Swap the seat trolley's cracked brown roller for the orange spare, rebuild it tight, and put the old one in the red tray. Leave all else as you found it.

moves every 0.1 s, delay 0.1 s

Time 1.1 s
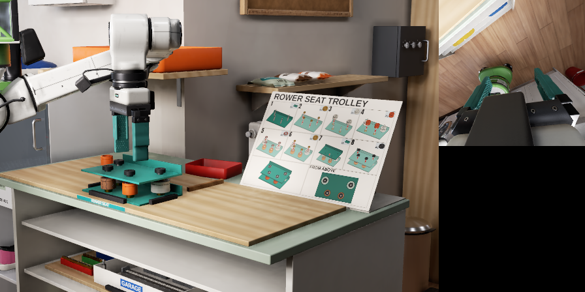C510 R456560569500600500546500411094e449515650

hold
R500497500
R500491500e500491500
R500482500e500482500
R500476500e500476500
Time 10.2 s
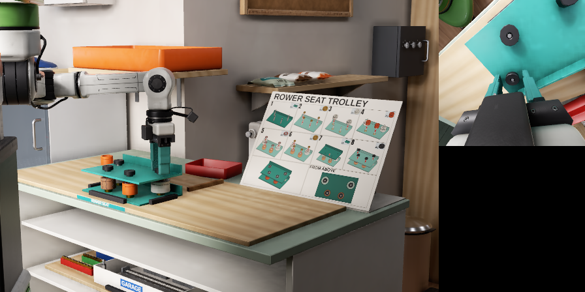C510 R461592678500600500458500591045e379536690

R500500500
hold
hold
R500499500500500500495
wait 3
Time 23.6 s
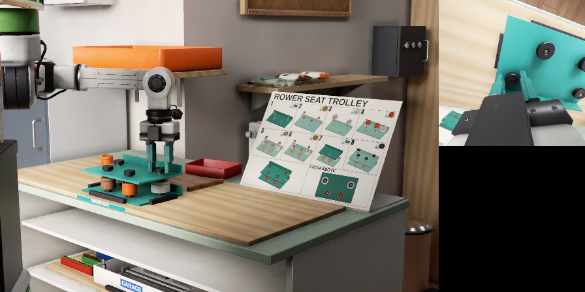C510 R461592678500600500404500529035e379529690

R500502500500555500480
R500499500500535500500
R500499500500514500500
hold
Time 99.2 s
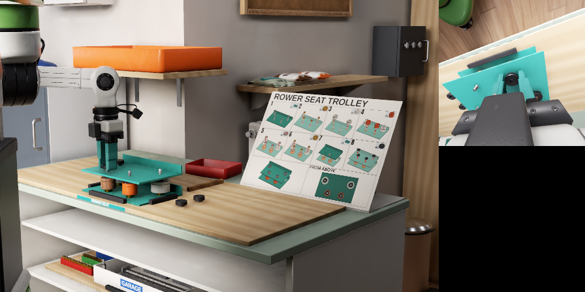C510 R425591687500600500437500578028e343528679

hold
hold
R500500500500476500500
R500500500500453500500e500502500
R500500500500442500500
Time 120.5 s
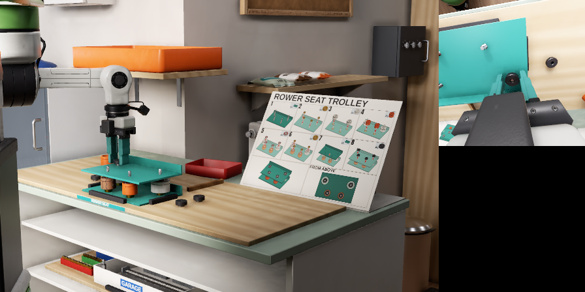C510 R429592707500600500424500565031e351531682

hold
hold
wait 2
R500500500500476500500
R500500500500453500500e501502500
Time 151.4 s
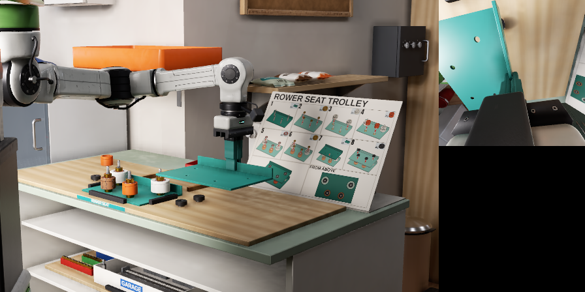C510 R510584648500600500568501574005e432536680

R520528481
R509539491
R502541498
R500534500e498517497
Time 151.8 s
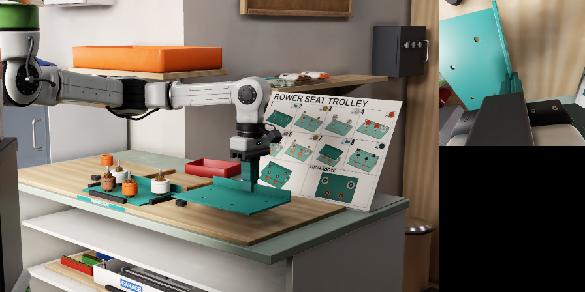C510 R518595640500600500568500574005e442541673

R499521500e498509499
R499512500500500500519
hold
hold
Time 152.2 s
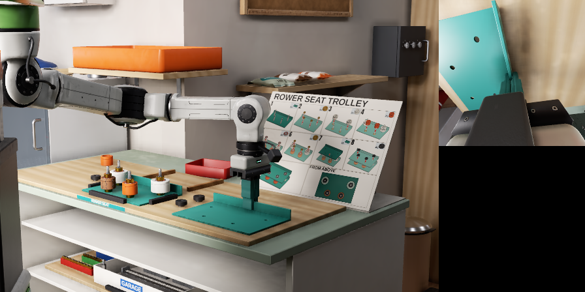C510 R518606640500600500568500574005e441547672

hold
hold
hold
hold
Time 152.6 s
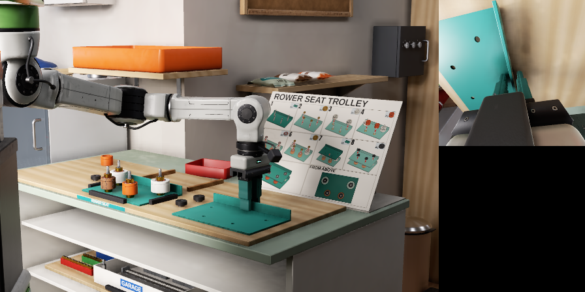C510 R518606640500600500568500573024e441547672

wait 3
R500493500
R500483500
R499468500
R497458501e499477506
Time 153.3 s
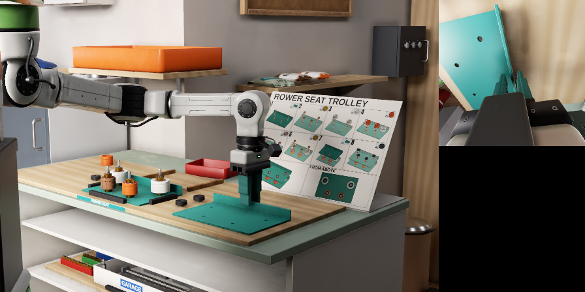C510 R518602640500600500568500574024e441545672

R486459506e490479511
R473469514500500500503e477486517
R459482521e461495523
R448492525e450500525
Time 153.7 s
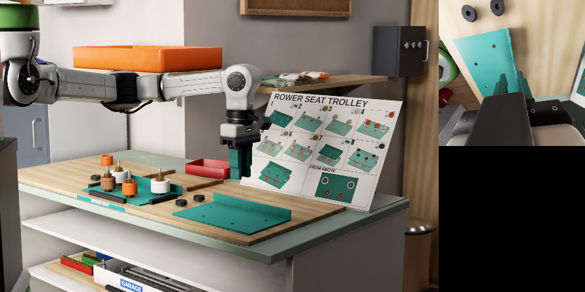C510 R510587644501600500568500574024e437538677

R443498528e444503523
R441500529e441504519
R441500529e438504515
R441500529500500501503e436504511
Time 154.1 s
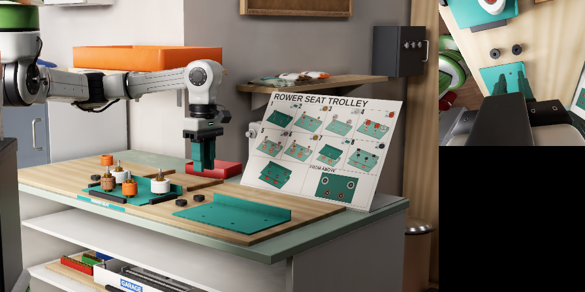C510 R487586656501600500568500574027e414539686

R441500529e436503506
R441500528e433503502
R442500528e434502497
R442500529500500500503e434496492
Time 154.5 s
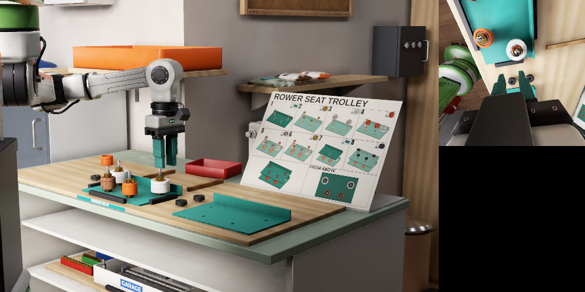C510 R462586668501600500568500574030e387540690

R442500529e434490488
R442501529500500501500
R445504527
R450509524
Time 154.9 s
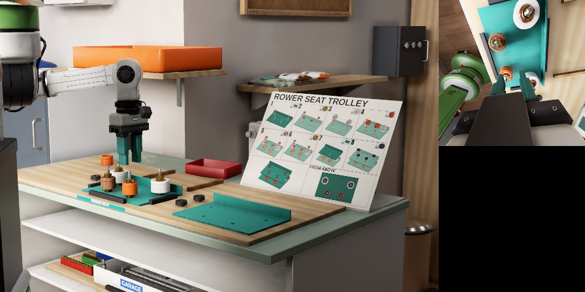C510 R441586679501600500568499574033e359538685

R464518517
R479524510e480510487
R492521505
R497514502
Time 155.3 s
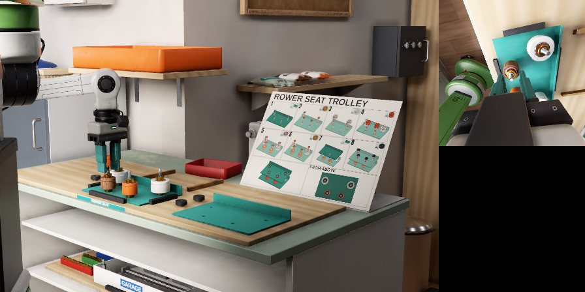C510 R425594687500600500568500573033e344542677

R500507500
hold
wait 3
R501499500
hold
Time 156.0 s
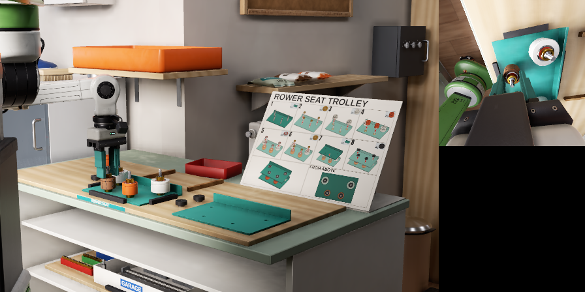C510 R425597687500600500568500574033e343544677

hold
R500499499
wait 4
R500500500500500500496
hold
R500500500500500500476
hold
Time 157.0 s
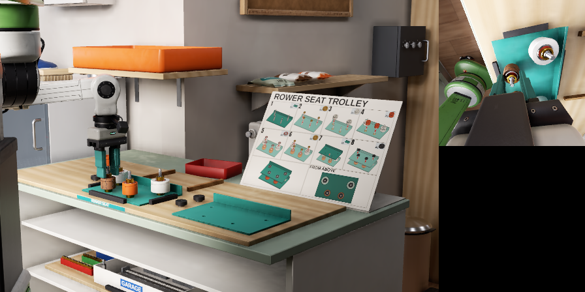C510 R425597687500600500568500574033e343544677

hold
hold
hold
hold
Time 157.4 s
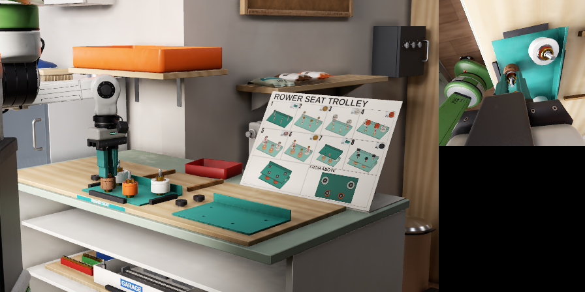C510 R425597687500600500568500574020e343544677

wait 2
R500494500
R500487500
R500481500
R500480500
R500485500
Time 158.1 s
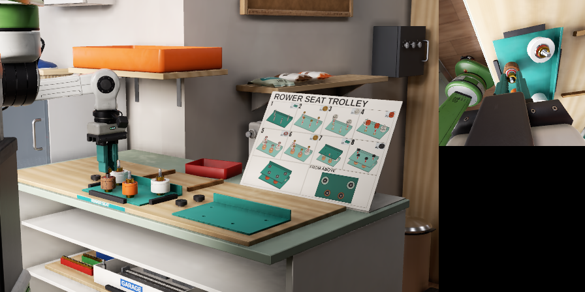C510 R425593687500600500568500573020e343541677

R500491500
R500495500
R502495501
R511495505
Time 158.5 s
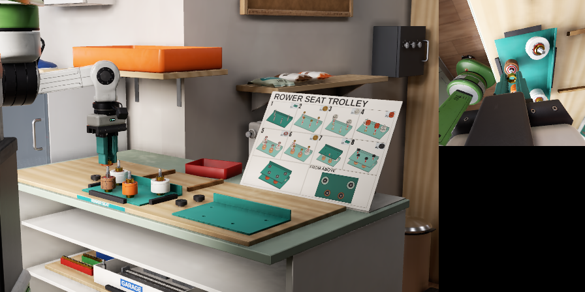C510 R425588687500600500568500573020e344539678

R524494510e524492514
R541494517e538491520
R553495522e551493522
R560498526e558495520
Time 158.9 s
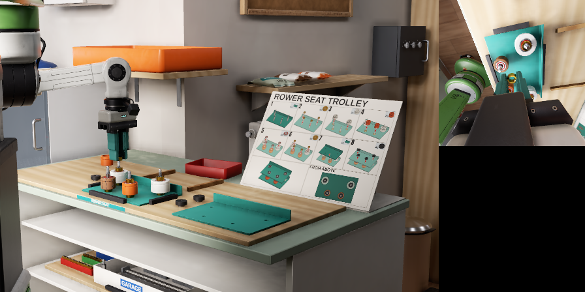C510 R432586690500600500568500574020e353537683

R561500526e560496516
R559505525e557497511
R553512522e551502506
R536525516e537509502
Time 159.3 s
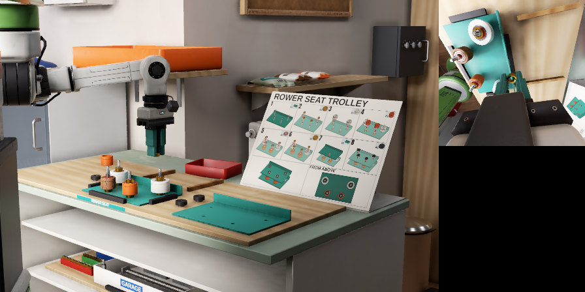C510 R456585701499600499568501574020e378535690

R520537509e518519498
R508544503e508522497
R502543501
R500530500
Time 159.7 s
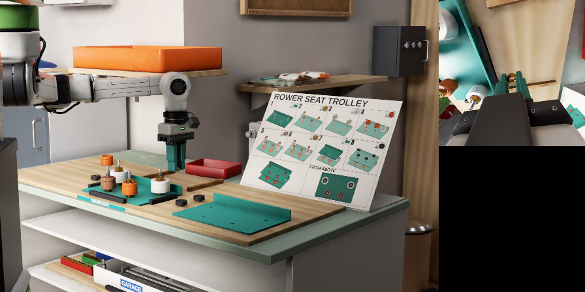C510 R470596706500600500568500574020e389541690

R500516500500500499514
R500505500
R499502500500500500500
hold
